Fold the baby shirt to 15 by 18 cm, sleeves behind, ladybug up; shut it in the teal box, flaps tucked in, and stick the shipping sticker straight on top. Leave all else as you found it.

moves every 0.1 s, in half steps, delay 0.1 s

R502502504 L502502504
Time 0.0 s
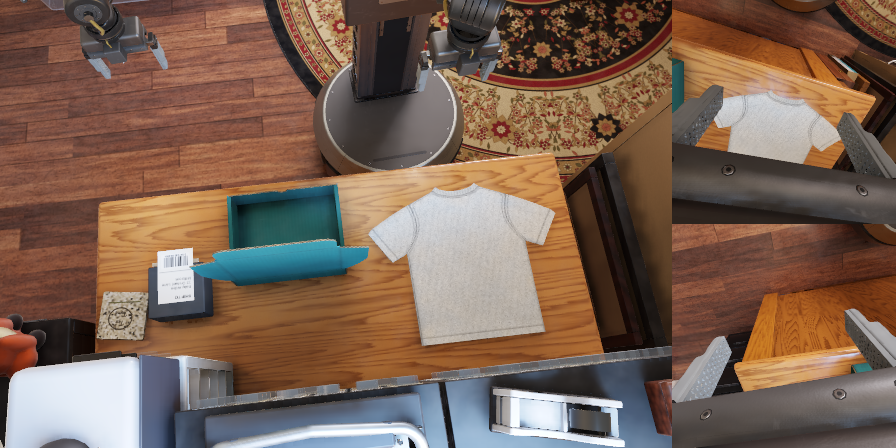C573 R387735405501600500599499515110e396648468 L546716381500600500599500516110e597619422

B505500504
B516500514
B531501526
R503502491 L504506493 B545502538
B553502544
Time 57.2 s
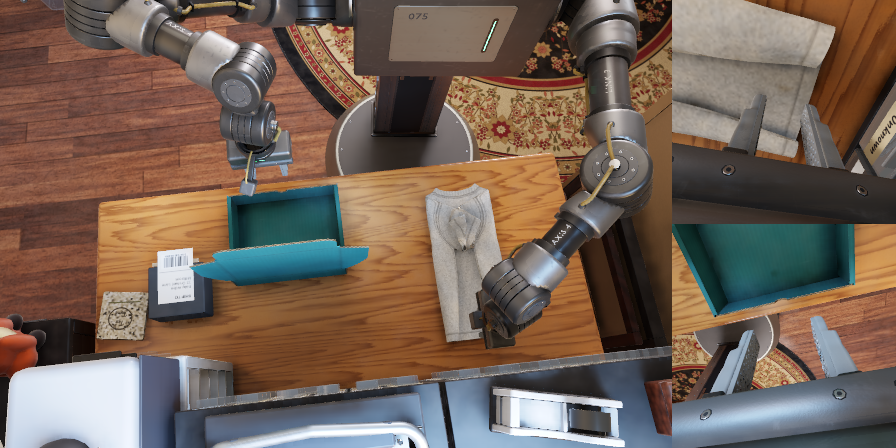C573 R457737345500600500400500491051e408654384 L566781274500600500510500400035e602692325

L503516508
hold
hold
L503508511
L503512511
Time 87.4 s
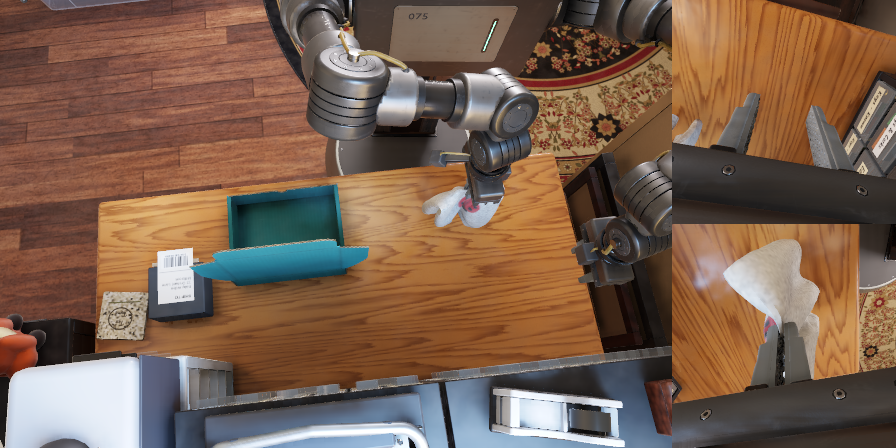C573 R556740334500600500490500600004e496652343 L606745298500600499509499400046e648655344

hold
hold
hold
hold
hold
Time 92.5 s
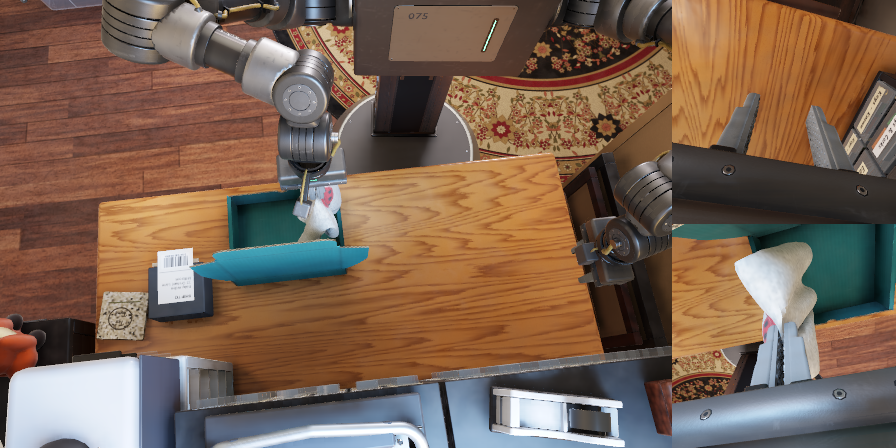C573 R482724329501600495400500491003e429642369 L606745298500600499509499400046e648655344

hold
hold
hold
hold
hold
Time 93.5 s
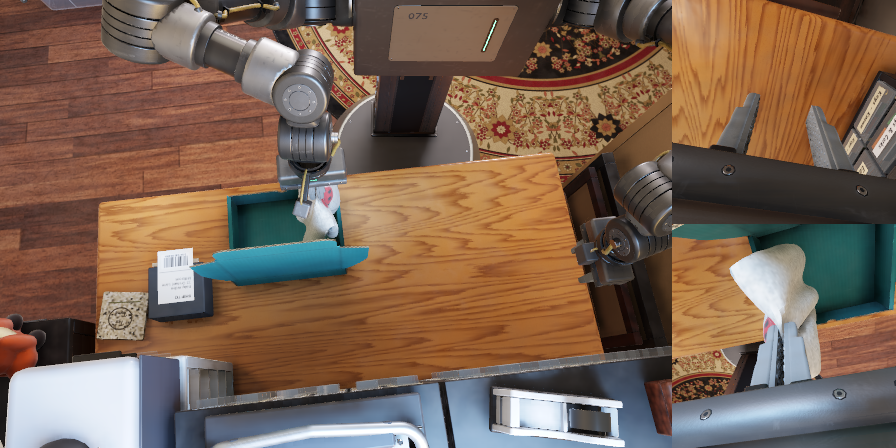C573 R482724329501600495400500491003e429642369 L606745298500600499509499400046e648655344

hold
hold
hold
hold
hold
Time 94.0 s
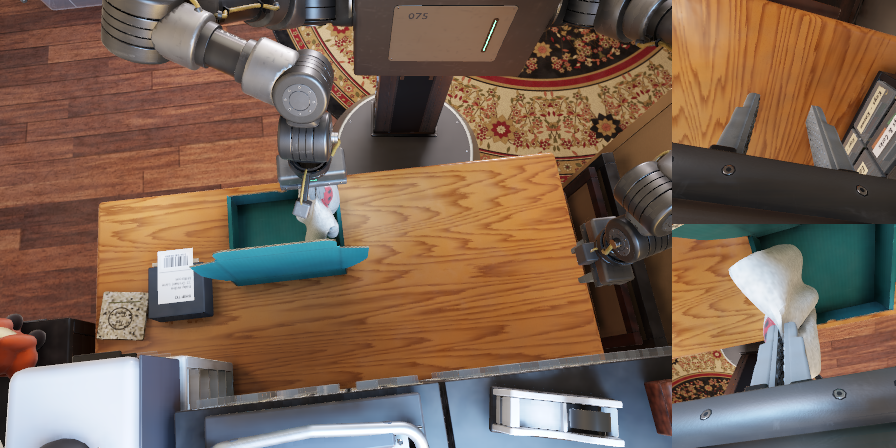C573 R482724329501600495400500491003e429642369 L606745298500600499509499400046e648655344

hold
hold
hold
hold
hold
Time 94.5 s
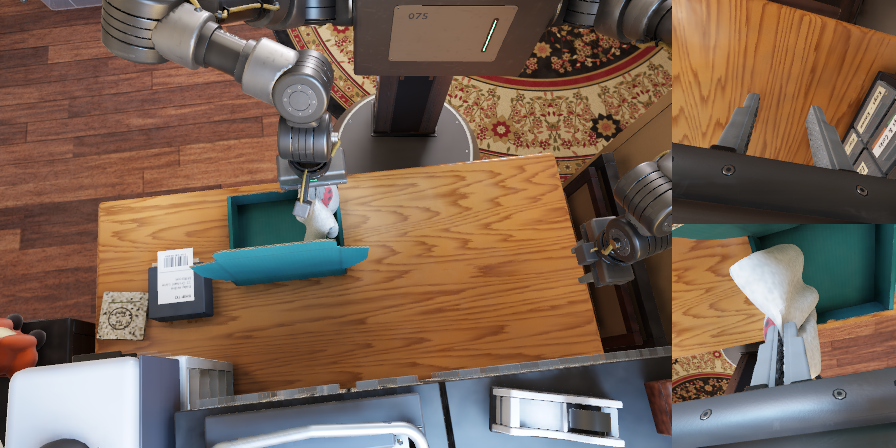C573 R482724329501600495400500491003e429642369 L606745298500600499509499400046e648655344

hold
hold
hold
hold
hold
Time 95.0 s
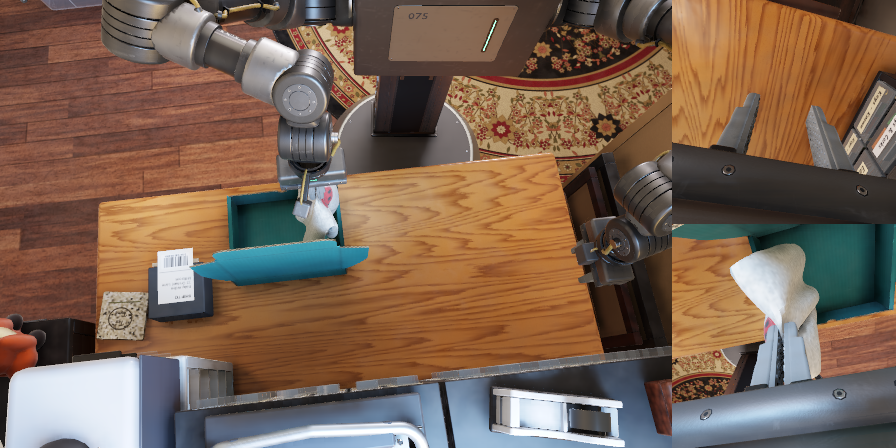C573 R482724329501600495400500491003e429642369 L606745298500600499509499400046e648655344

hold
hold
hold
hold
hold
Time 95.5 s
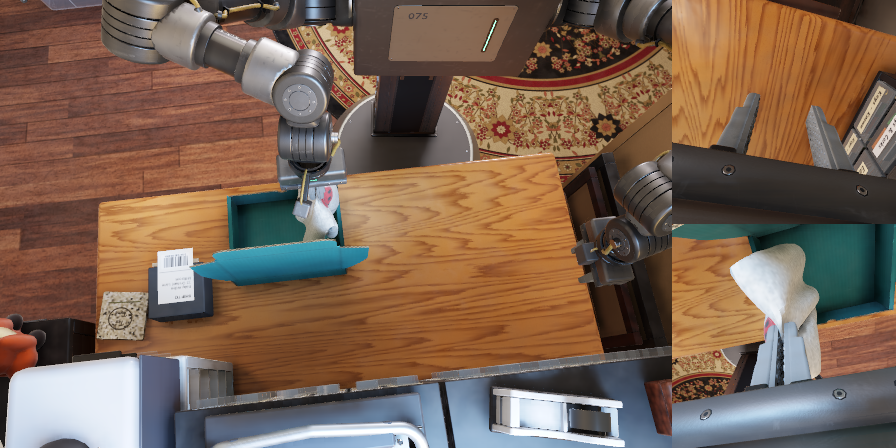C573 R482724329501600495400500491003e429642369 L606745298500600499509499400046e648655344

hold
hold
hold
hold
hold
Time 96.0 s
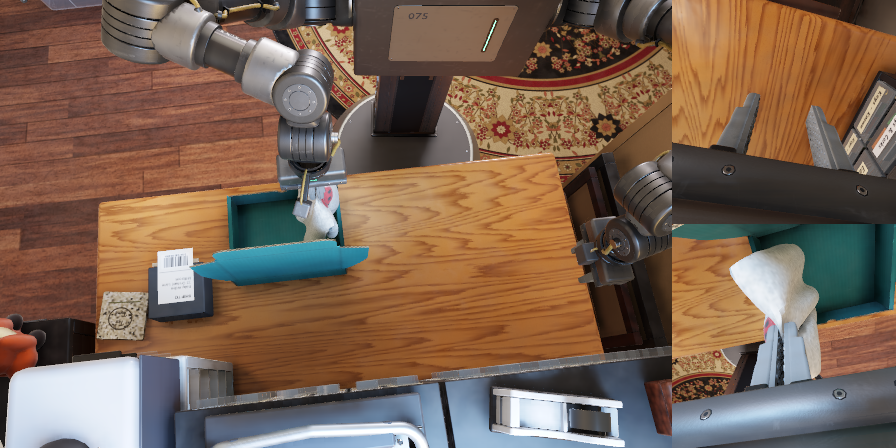C573 R482724329501600495400500491003e429642369 L606745298500600499509499400046e648655344

hold
hold
hold
hold
hold
hold
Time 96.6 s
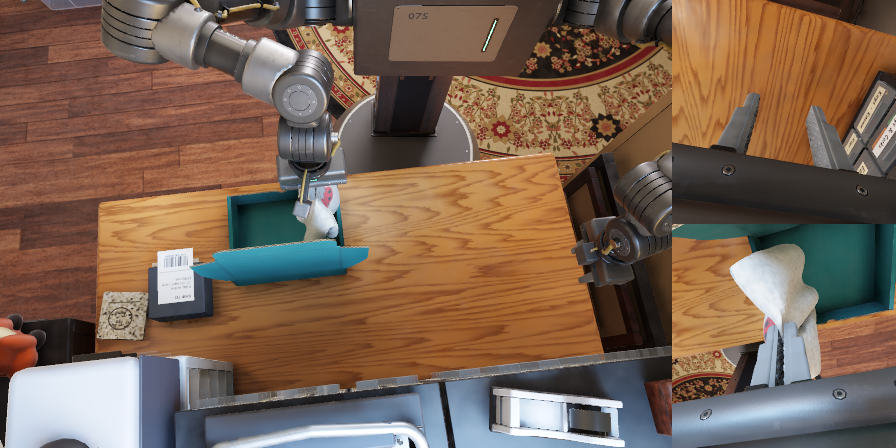C573 R482724329501600495400500491003e429642369 L606745298500600499509499400046e648655344

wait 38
R497514503
R490528502497500500500
R489534500496500499500
R489534500
R490532502497498500500
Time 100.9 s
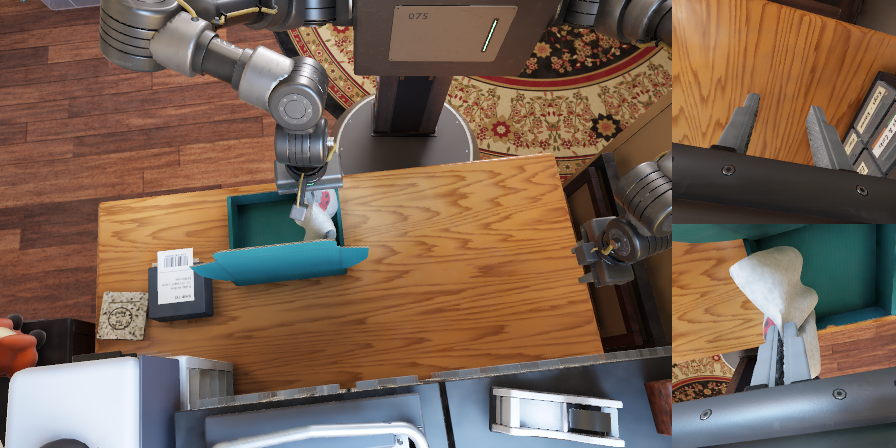C573 R480729329501600493400501491003e427645368 L606745298500600499509499400046e648655344

R493532502496498499500
R496530502496500499500
R496530504497500497500
R496528504497500497500
R497528503496500496500
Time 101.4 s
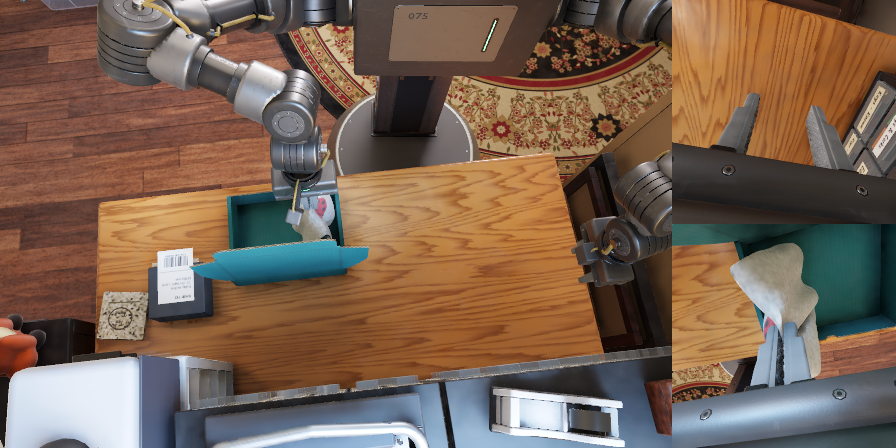C573 R478737328503600491400502490003e424651366 L606745298500600499509499400046e648655344

R497528503
R496526504498500496500e494522489
R492524503498500493500
R485524502498500493500
R477524501500500494500
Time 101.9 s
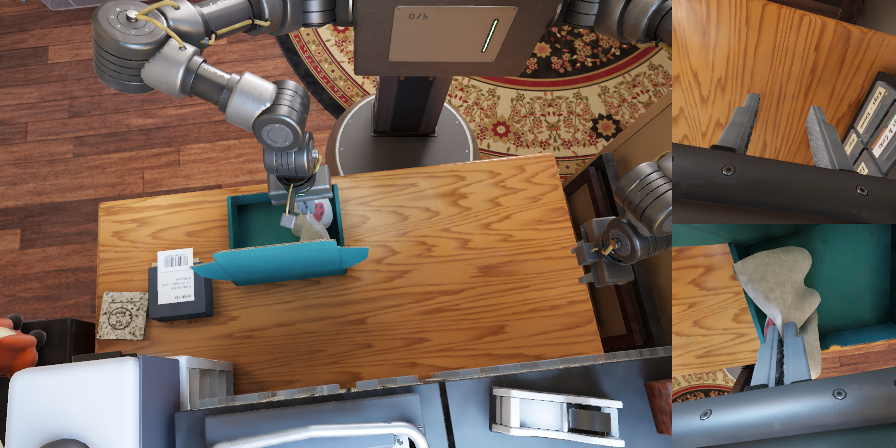C573 R476744328507599489401506491003e420656366 L606745298500600499509499400046e648655344

R472524501501500493500
R470524500501500493500
R469524501500500494500
R468522503500500494500
R466524501500500494500
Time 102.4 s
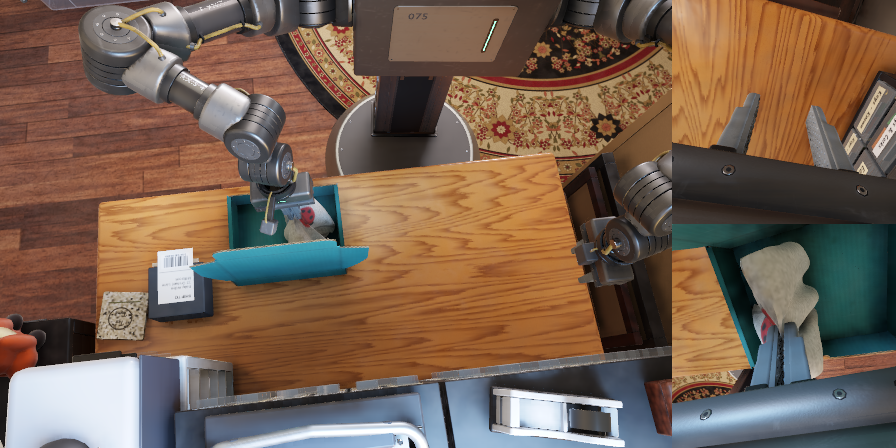C573 R468750327512599489401511491003e411664371 L606745298500600499509499400046e648655344

R465524500500500494500
R465526500500500494500
R466528498500500494500
R470530500500500494500
R482520502e501510493
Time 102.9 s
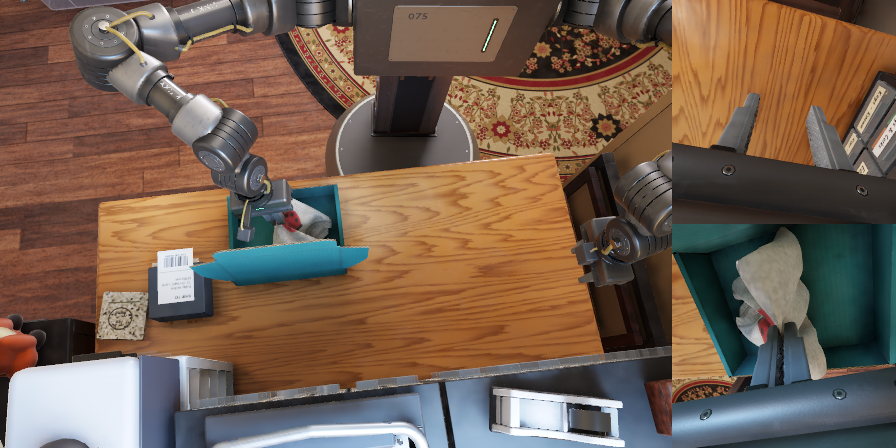C573 R459757327518598490402517491003e403672377 L606745298500600499509499400046e648655344

Re508500486
hold
hold
R500500503
hold
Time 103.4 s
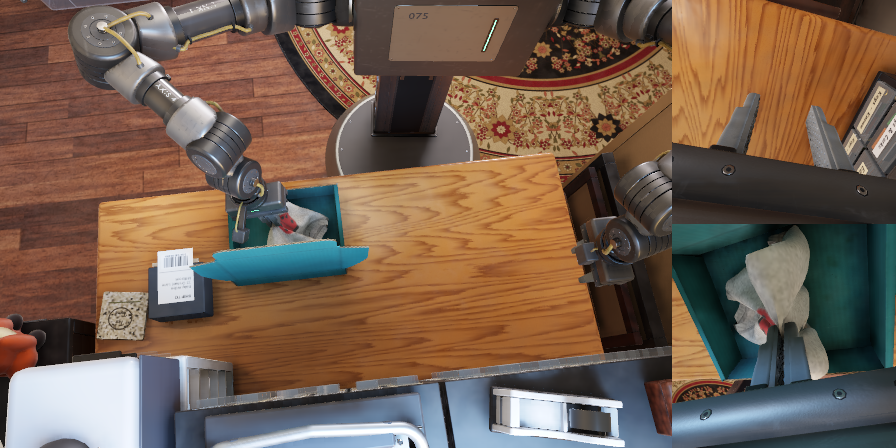C573 R457759327518598490402518491003e402674378 L606745298500600499509499400046e648655344

hold
hold
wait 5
R485514502500500497500e501520490
R467530500501500496500e489542498
R459538500500500494500
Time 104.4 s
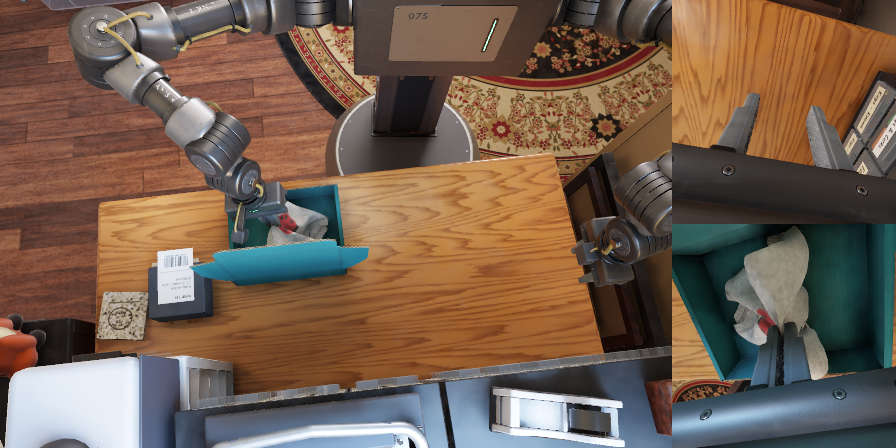C573 R456759326519598490402518491003e401675379 L606745298500600499509499400046e648655344

R462538500500500494500
R467540500
R472540501
R475540501
R477540501
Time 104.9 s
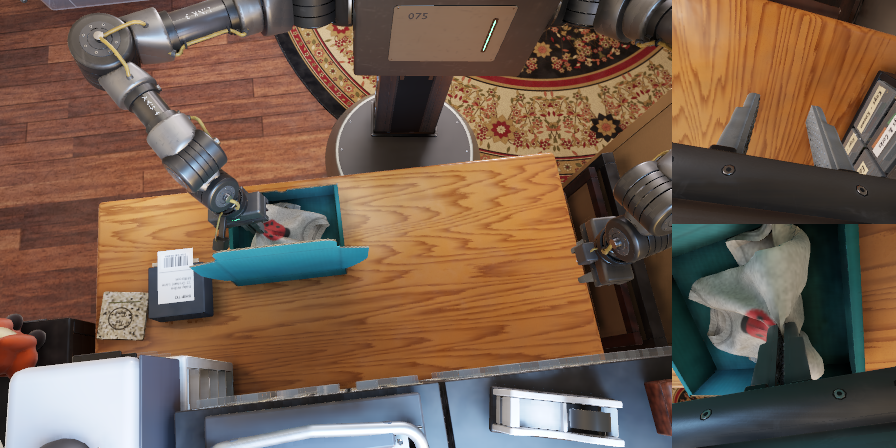C573 R447770325522597490403522491003e396684383 L606745298500600499509499400046e648655344

R483538501
R489536503500500503500e509524476
R494534503e508524474
R496530502500500503500
R497520503499500501500
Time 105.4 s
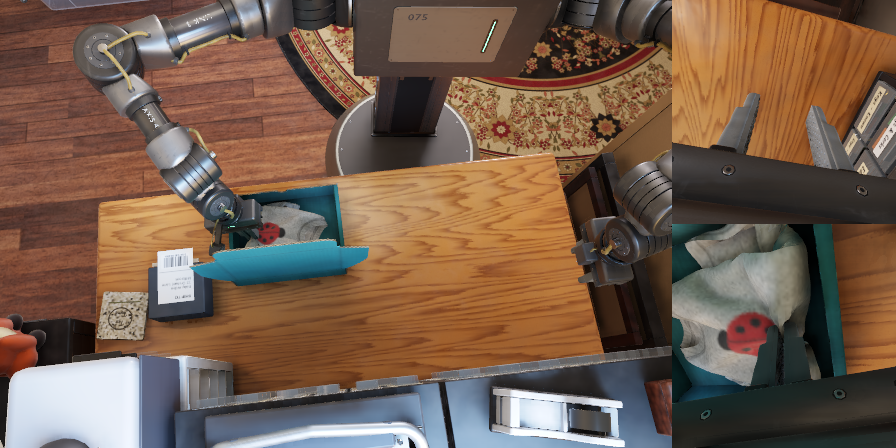C573 R443779325521597490403520491003e396690383 L606745298500600499509499400046e648655345

hold
hold
hold
hold
hold
